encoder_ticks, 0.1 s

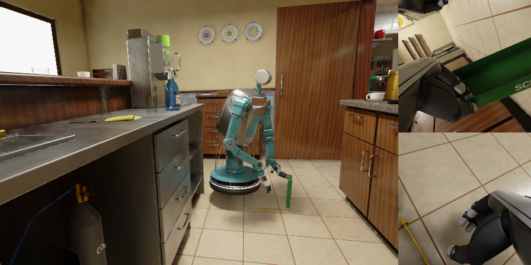R joints 10 15 -35 79 -13 -40 91, 352 -130 226, -14 46 -88, 74 -54 -40, 36, tips 15 22 124, 21 72 125, 4 72 125. L joints 32 15 -75 48 -119 -46 77, 465 90 276, 92 13 -37, -14 99 -1, 0, tips 15 -39 124, 20 -52 125, 5 -54 125. Torso joints 10. Base. Camera 973 -1839 1026, -59 79 -18, 81 59 -4
2163,2215,1653,2951,1903,1588,3082,36,15,22,124,21,72,125,4,72,125,2407,2221,1190,2599,694,1523,2928,0,15,-39,124,20,-52,125,5,-54,125,10,0,0,2048

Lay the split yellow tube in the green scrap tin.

2163,2215,1653,2951,1903,1588,3082,36,15,21,124,21,72,125,4,73,125,2412,2201,1175,2551,680,1492,2963,0,18,-54,119,20,-45,122,5,-45,120,10,0,0,2048
